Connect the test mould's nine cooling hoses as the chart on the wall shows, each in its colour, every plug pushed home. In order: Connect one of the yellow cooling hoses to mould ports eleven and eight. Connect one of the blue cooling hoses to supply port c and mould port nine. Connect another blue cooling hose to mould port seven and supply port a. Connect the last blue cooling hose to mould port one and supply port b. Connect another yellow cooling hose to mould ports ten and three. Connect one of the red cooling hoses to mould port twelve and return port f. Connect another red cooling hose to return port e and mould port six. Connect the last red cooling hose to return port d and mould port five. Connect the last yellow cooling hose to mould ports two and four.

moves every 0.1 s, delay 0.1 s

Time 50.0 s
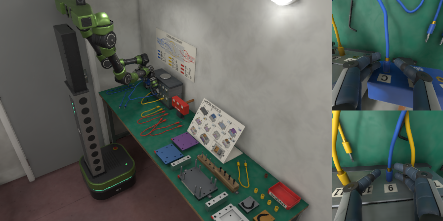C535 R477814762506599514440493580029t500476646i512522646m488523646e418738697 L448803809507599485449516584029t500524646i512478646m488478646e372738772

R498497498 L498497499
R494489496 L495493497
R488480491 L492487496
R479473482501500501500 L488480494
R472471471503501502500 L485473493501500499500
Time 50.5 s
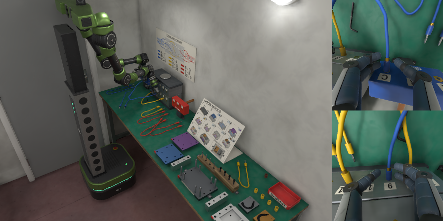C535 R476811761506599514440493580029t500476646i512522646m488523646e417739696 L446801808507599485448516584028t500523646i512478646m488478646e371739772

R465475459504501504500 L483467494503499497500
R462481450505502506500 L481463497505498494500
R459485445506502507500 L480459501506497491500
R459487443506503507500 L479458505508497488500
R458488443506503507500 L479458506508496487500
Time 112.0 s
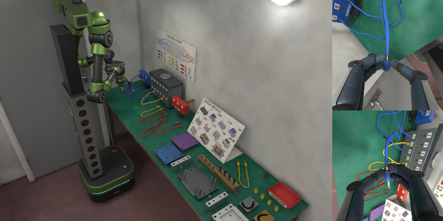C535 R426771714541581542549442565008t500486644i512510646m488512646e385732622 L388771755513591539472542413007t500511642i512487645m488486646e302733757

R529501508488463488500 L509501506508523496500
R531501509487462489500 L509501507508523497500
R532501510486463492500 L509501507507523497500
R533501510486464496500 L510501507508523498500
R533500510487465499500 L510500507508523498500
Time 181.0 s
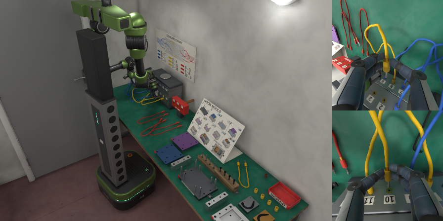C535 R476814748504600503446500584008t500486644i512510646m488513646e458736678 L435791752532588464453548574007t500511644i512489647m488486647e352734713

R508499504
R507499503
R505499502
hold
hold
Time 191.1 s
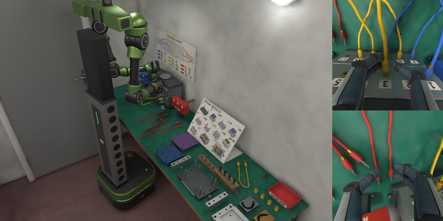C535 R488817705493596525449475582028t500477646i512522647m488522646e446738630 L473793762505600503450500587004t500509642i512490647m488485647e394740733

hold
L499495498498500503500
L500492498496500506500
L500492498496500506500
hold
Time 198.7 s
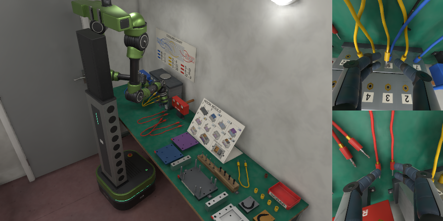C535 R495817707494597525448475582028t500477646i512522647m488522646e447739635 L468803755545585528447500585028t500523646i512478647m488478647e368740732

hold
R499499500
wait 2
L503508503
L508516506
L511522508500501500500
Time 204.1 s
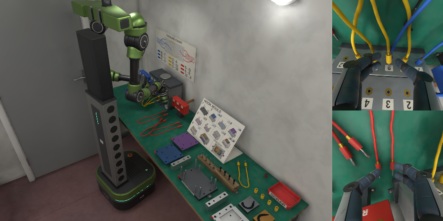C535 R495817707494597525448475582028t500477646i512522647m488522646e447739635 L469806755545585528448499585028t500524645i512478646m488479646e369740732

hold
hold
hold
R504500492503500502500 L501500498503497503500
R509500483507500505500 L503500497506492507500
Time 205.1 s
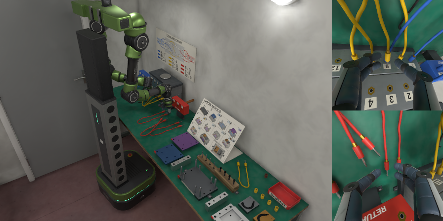C535 R501817698483590540452457576028t500477646i512522647m488522646e439738635 L470804753526585545436480574028t500524645i512478646m488478646e382741731

R504500491504500502500 L501499498503495504500
hold
hold
L499499500
hold
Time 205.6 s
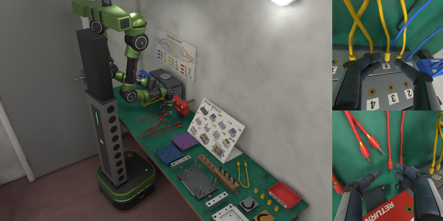C535 R503817695481588544453452574028t500477646i512522647m488522646e436738637 L470804753519585550433474570028t500524645i512478646m488478646e389740729

hold
hold
L499509504502502498500
L499517508504504495500
L501524512504504495500
L502525513503503495500
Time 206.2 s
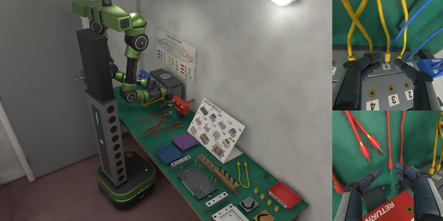C535 R503817695481588544453452574028t500477646i512522647m488522646e436738637 L471805754521584551434474570028t500524645i512478646m488478646e389740729

L503521512
L503516510501501498500
hold
hold
L500502502
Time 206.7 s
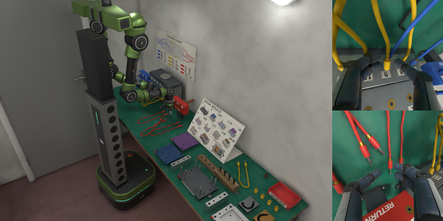C535 R503817695481588544453452574028t500477646i512522647m488522646e436738637 L472813758526581552435475571028t500524645i512478646m488478646e390740729

Lt500497500i500503500m500503500
Lt500496500i500504500m500504500
Lt500496500m500504500
Lt500496500i500504500m500504500
Lt500496500i500504500m500504500
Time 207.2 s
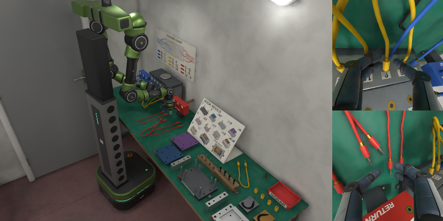C535 R503817695481588544453452574028t500477646i512522647m488522646e436738637 L472813758527581552435475572022t500520645i512480646m488482646e390740729

Lt500496500i500504500m500504500
Lt500496500i500504500m500504500
Lt500496500i500504500m500504500
Lt500501500i500504500m500499500
Li500504500m500499500
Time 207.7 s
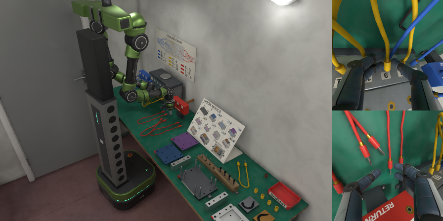C535 R503817695481588544453452574028t500477646i512522647m488522646e436738637 L472813759526581552435475571012t500515645i512485646m488486647e390740729

Li500504500
Li500504500
Li500504500
Li500505500
Lt500498499i500502499m500503499
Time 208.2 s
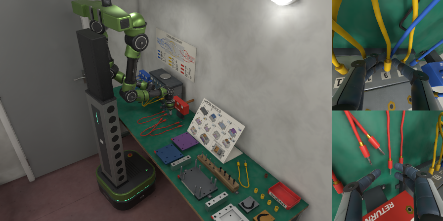C535 R503817695481588544453452574028t500477646i512522647m488522646e436738637 L472813758526581552435475571012t500517645i512491647m488485647e390740729

Lt500492497i500505497m500507497
Lt500490496i500506497m500508497
Lt500490496i500507497m500508497
Lt500490496i500508497m500509497
Lt500488495i500509496m500511496
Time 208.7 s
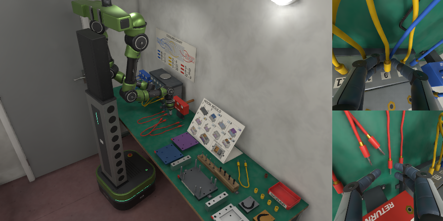C535 R503817695481588544453452574028t500477646i512522647m488522646e436738637 L472813758526581552435475571006t500514644i512493645m488487646e390740729

Lt500488495
Lt500488495
Lt500488495i500509496m500512496
Lt500487495
Lm500513495
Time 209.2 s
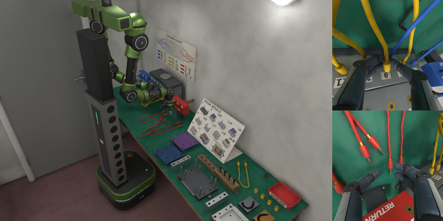C535 R503817695481588544453452574028t500477646i512522647m488522646e436738637 L472813758526581552435475571004t500512643i512494645m488487646e390740729

Lt500489495i500509496m500511496
Lt500496499i500507498m500501500
Lt500499500i500505498m500499501
Lt500508504i500497501m500496504
Lm500498503
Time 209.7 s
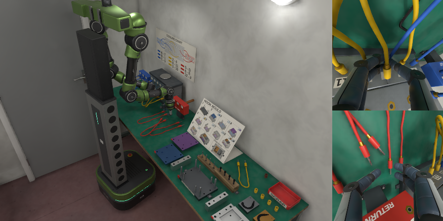C535 R503817695481588544453452574028t500477646i512522647m488522646e436738637 L472813758526581553434475571000t500507642i512496645m488496643e390740729

Lm500500502
Lm500504501
Lm500504500
Lt500503500i500492501m500490500
Lt500509500i500485501m500481499
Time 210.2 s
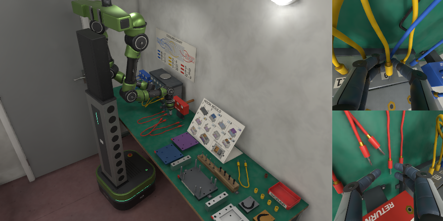C535 R503817695481588544453452574028t500477646i512522647m488522646e436738637 L472813758526581552435475571003t500514645i512493646m488495647e390740729

Li500487500
Lm500490500
Li500495500
hold
L498498499i500496500
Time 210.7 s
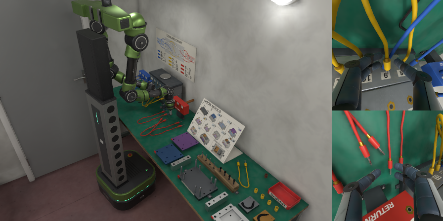C535 R503817695481588544453452574028t500477646i512522647m488522646e436738637 L472813759526581553435475571027t500523645i512480646m488478647e390740729

L497493495i500495500
L495486491i500495501
L493480486
L491476485
L492478486i500501500
L493482489
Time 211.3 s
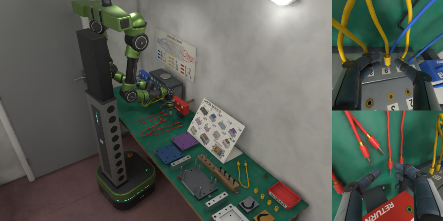C535 R503817695481588544453452574028t500477646i512522647m488522646e436738637 L470809755526581552435475571029t500523645i512475647m488478647e387740730

L495489493i500502500
L497494496i500502500
hold
hold
hold
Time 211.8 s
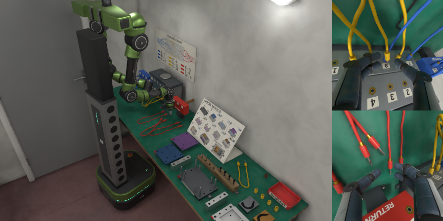C535 R503817695481588544453452574028t500477646i512522647m488522646e436738637 L469804753526581552435475571028t500523645i512478647m488478647e385740730

L502501503496497503500t500499500i500501500m500501500
L504504506491495506500
L507506510486491508500
L509508511484490510500m500501500
L508512512486491509500
L507516512489493507500
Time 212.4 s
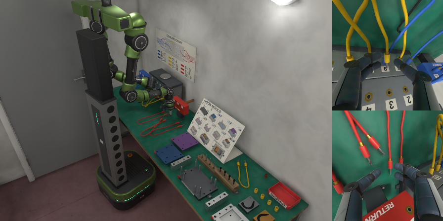C535 R503817695481588544453452574028t500477646i512522647m488522646e436738637 L470806755517588545431478569026t500522645i512479647m488479646e390740730

L504517510493495504500
L502515508
L500510505
hold
hold
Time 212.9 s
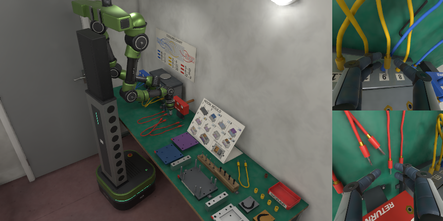C535 R503817695481588544453452574028t500477646i512522647m488522646e436738637 L472812758508593536428480567026t500522645i512479647m488479646e397739730

hold
hold
hold
L500499499t500495500i500505500m500505500
hold
Lt500495500i500506500m500505500
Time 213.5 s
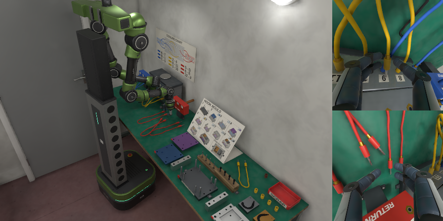C535 R503817695481588544453452574028t500477646i512522647m488522646e436738637 L472812759508593536428481566022t500520645i512481647m488481647e398739730

Lt500495500i500506500m500505500
Lt500495500i500506500m500505500
Lt500498500i500506500m500505500
Lt500495498i500504498m500503499
L499500500t500487494i500510495m500509496
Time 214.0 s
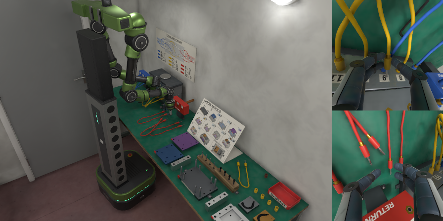C535 R503817695481588544453452574028t500477646i512522647m488522646e436738637 L473812758508593536428481566012t500516646i512487648m488486647e398739730

L498499500t500479489i500515492m500515493
L495495497499501500500t500479489i500516493m500516493
L490490495498502501500t500479490i500517493m500516493
L488482494494505502500
L487475496489508503500
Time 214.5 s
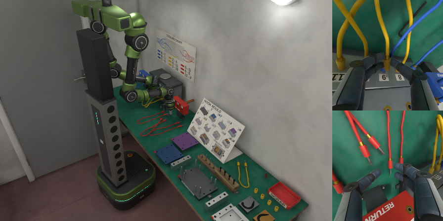C535 R503817695481588544453452574028t500477646i512522647m488522646e436738637 L471811758508593535429481568008t500513644i512487646m488487646e397739730

L489469498485511504500
L490466500483512505500
L492464501483513505500
L493465502483513506500
L498469504485512505500
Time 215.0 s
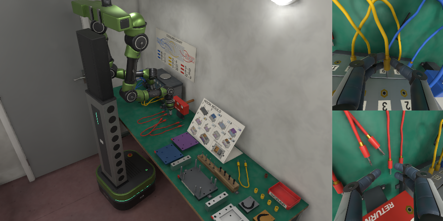C535 R503817695481588544453452574028t500477646i512522647m488522646e436738637 L468799757507599515440492579008t500512644i512487647m488487646e389740731

L503476506488509504500
L504484505493506503500
hold
L501496501
hold
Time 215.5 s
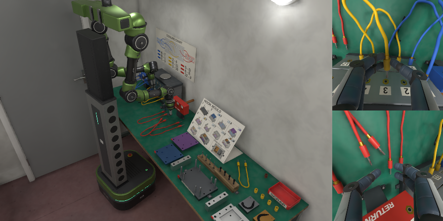C535 R503817695481588544453452574028t500477646i512522647m488522646e436738637 L468792758503600502448500586008t500512644i512487647m488486646e390740732

hold
hold
L501499501499501501500
L503499502498503502500
L505498504497504503500
L506498504497504503500
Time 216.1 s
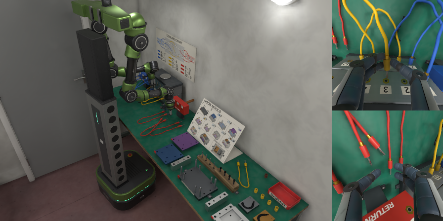C535 R503817695481588544453452574028t500477646i512522647m488522646e436738637 L469792758502600501449500586008t500512644i512487647m488486646e391740732

L507498505498503502500
L506498504
L506499504
L506499504
hold
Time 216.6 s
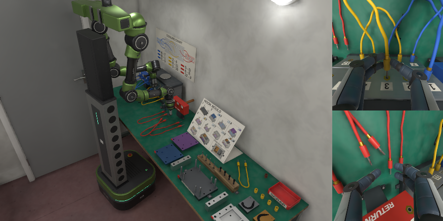C535 R503817695481588544453452574028t500477646i512522647m488522646e436738637 L472792760499600499453501588008t500512644i512487647m488486646e395739733

hold
hold
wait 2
L502499502
L505499504
L507499505
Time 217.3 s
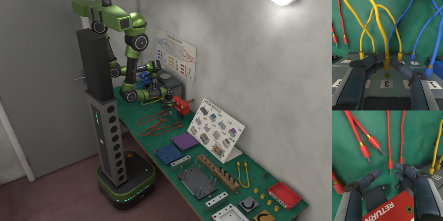C535 R503817695481588544453452574028t500477646i512522647m488522646e436738637 L473791761499600499453501588008t500512644i512487647m488486646e396739733

L507499505
hold
L505498504
hold
hold
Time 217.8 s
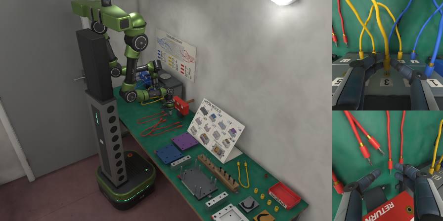C535 R503817695481588544453452574028t500477646i512522647m488522646e436738637 L474792762498600499453500588008t500512644i512487647m488486647e398739734

L501499501
L498499499
L496499497502500497500
L496500497503500495500
L496500497
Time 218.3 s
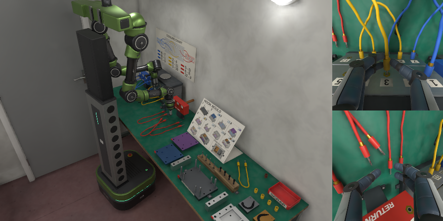C535 R503817695481588544453452574028t500477646i512522647m488522646e436738637 L474792762500600500453500588008t500512644i512487647m488486647e397739734

hold
L497499498501500498500
hold
L499499500
hold
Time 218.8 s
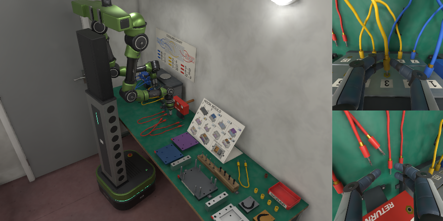C535 R503817695481588544453452574028t500477646i512522647m488522646e436738637 L473792761504600502453500588008t500512644i512487647m488486647e394740733

hold
L501499501
L503500502
L505500504
L506499504
L506499504
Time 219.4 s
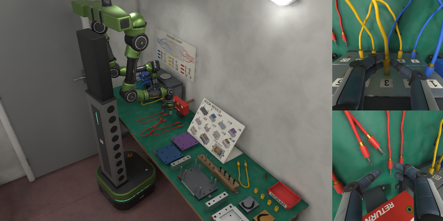C535 R503817695481588544453452574028t500477646i512522647m488522646e436738637 L474792762503600502453500588008t500512644i512487647m488486647e395739733

hold
hold
hold
hold
hold
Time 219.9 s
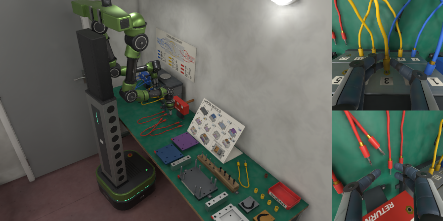C535 R503817695481588544453452574028t500477646i512522647m488522646e436738637 L475792763503600502453500588008t500512644i512487647m488486647e396739733

L503499502t500478488i500521490m500520491
L506499504t500471482i500527486m500526487
L509499506t500470481i500528485m500527486
L511498507
L513498508
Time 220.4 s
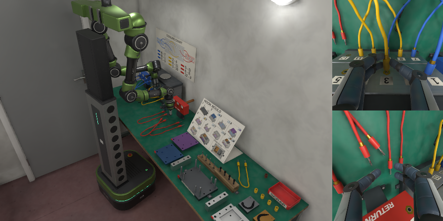C535 R503817695481588544453452574028t500477646i512522647m488522646e436738637 L475792763503600501453500588007t500511643i512486647m488486647e397739733

L514498508m500528486
L513499508
hold
L508498504
hold
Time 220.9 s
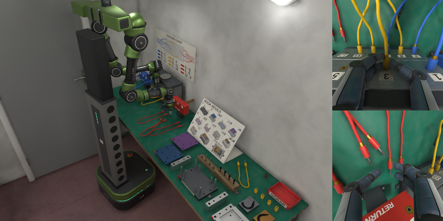C535 R503817695481588544453452574028t500477646i512522647m488522646e436738637 L478792764502600501453500588007t500511643i512486647m488486647e400738734

L507498504
hold
hold
L504499502
L502499501
L499499499
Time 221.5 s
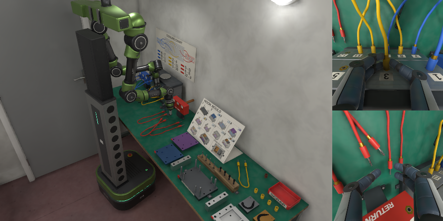C535 R503817695481588544453452574028t500477646i512522647m488522646e436738637 L478792764503600501453500588007t500511643i512486647m488486647e400738734

L497500498
L496500498
hold
hold
hold
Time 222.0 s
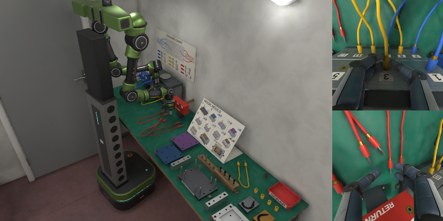C535 R503817695481588544453452574028t500477646i512522647m488522646e436738637 L478792764504600502453500588007t500511643i512487647m488486647e398739734

R496495501499500499500 Lm500527486
R494491504499499499500 Lt500480489i500520490m500520491
R491486507498497498500 Lt500497498i500504496m500505497
R488481510497496497500 Lt500511502i500493499m500494499
R485476513496495496500 Lt500513503i500491500m500492500
R483472516495494495500 L497498499t500513503i500491501m500492501
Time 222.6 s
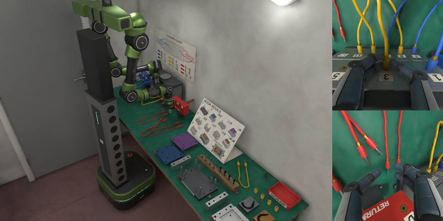C535 R501814696481589542451455574028t500477646i512522647m488522646e436737635 L477792764504600502453500588012t500513643i512485646m488484646e398739734

R481470518494494496500 L495491497t500506501i500495501m500495501
R481469518494493496500 L490482495t500501500i500499500m500499500
R482470518494494496500 L480473494499497497500
R482471517495494496500 L470466496498494492500t500499500
R484475514496495496500 L457464501496489485500t500499500
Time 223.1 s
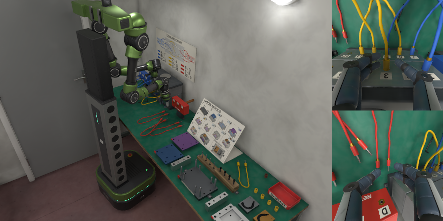C535 R495803703484593534442463573028t500477646i512522647m488522646e439737630 L475788763504600502453501588030t500524646i512478647m488478647e396739733

R486478512497495497500 L448464506495485479500
R489483509497496498500 L444467510494483477500
R491487507498497498500 L447471510494483477500
L457476509495485481500
R497496502 L468482506497489485500
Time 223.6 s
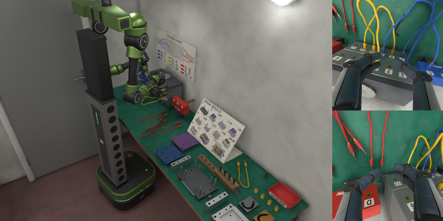C535 R490795707486595528437470571028t500477646i512522647m488522646e443738629 L458776765528596498440519578029t500523646i512478647m488478646e373740729

L480488503498493491500
R500499500
L496497500
hold
hold
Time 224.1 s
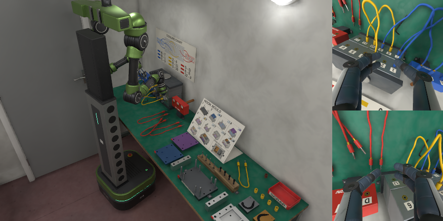C535 R489794708487595528436470571028t500477646i512522647m488522646e444738629 L450771767541591499436530571029t500523646i512478647m488478646e362738723

hold
B498497498
B494487492
B487474484
B480461475
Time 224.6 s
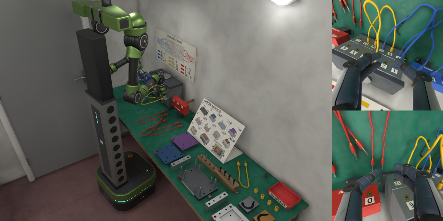C535 R490794705487595527437471572028t500477646i512522647m488522646e444738627 L452771764541591497437530572029t500523646i512478647m488478646e363738722

B474452469
B471446466
B471445466
B474450468
B478458473
